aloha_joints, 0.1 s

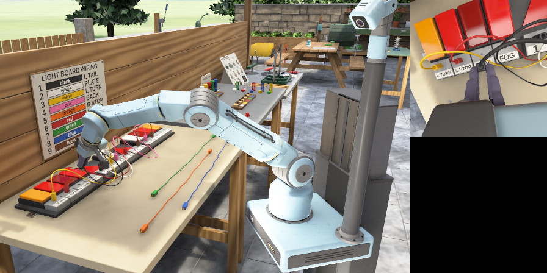R joints -9 50 -37 63 2 54 7, 764 -157 961, 38 -34 -86, -64 -77 2, 12. Torso joints 427. Base. Camera 631 1047 1460, -23 -91 -33, -97 24 0
[-0.153, 0.872, -0.643, 1.102, 0.040, 0.938, 0.117, 0.16, 0.427, 0.000, 0.000, 0.000]

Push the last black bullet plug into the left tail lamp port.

[-0.123, 0.852, -0.562, 1.231, 0.131, 0.618, 0.068, 0.00, 0.427, 0.000, 0.000, 0.000]
